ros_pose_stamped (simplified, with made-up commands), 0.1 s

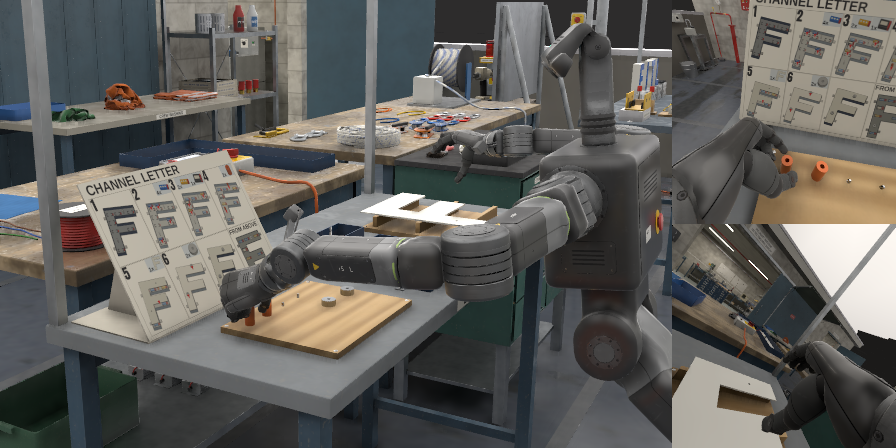R 489 -394 160, 60 -22 -77, 72 -26 64, 86, tips 15 -4 124, 21 98 125, 4 97 125, -12 98 122, -28 98 106. L 529 452 35, 27 -59 -76, -91 -42 0, 16, tips 15 -25 124, 15 -69 125, 7 -43 74, -10 -40 66, -22 -39 60. Base. Camera -293 1635 566, 46 -85 -25, -88 -48 1
right_pose: {position: {x: 0.4890, y: -0.3938, z: 0.1597}, orientation: {x: 0.770, y: 0.540, z: 0.195, w: 0.280}}
right_gripper: {position: 0.0863}
right_thumb: {thumb_x: 0.0150, thumb_y: -0.0038, thumb_z: 0.1242}
right_index: {index_x: 0.0210, index_y: 0.0976, index_z: 0.1253}
right_middle: {middle_x: 0.0041, middle_y: 0.0973, middle_z: 0.1253}
right_ring: {ring_x: -0.0124, ring_y: 0.0980, ring_z: 0.1216}
right_little: {little_x: -0.0282, little_y: 0.0980, little_z: 0.1057}
left_pose: {position: {x: 0.5287, y: 0.4515, z: 0.0353}, orientation: {x: 0.790, y: -0.506, z: 0.292, w: 0.186}}
left_gripper: {position: 0.0164}
left_thumb: {thumb_x: 0.0147, thumb_y: -0.0248, thumb_z: 0.1245}
left_index: {index_x: 0.0154, index_y: -0.0691, index_z: 0.1251}
left_middle: {middle_x: 0.0065, middle_y: -0.0434, middle_z: 0.0743}
left_ring: {ring_x: -0.0097, ring_y: -0.0404, ring_z: 0.0659}
left_little: {little_x: -0.0215, little_y: -0.0392, little_z: 0.0595}
base: {forward: 0.0000, left: 0.0000, turn_left: 0.000}

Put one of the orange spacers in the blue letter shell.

right_pose: {position: {x: 0.4890, y: -0.3938, z: 0.1597}, orientation: {x: 0.770, y: 0.539, z: 0.195, w: 0.280}}
right_gripper: {position: 0.0865}
right_thumb: {thumb_x: 0.0152, thumb_y: -0.0041, thumb_z: 0.1239}
right_index: {index_x: 0.0209, index_y: 0.0974, index_z: 0.1249}
right_middle: {middle_x: 0.0041, middle_y: 0.0970, middle_z: 0.1253}
right_ring: {ring_x: -0.0125, ring_y: 0.0984, ring_z: 0.1217}
right_little: {little_x: -0.0282, little_y: 0.0978, little_z: 0.1057}
left_pose: {position: {x: 0.5290, y: 0.4523, z: 0.0355}, orientation: {x: 0.790, y: -0.505, z: 0.293, w: 0.185}}
left_gripper: {position: 0.0145}
left_thumb: {thumb_x: 0.0148, thumb_y: -0.0277, thumb_z: 0.1245}
left_index: {index_x: 0.0148, index_y: -0.0672, index_z: 0.1251}
left_middle: {middle_x: 0.0063, middle_y: -0.0432, middle_z: 0.0743}
left_ring: {ring_x: -0.0098, ring_y: -0.0405, ring_z: 0.0652}
left_little: {little_x: -0.0212, little_y: -0.0392, little_z: 0.0591}
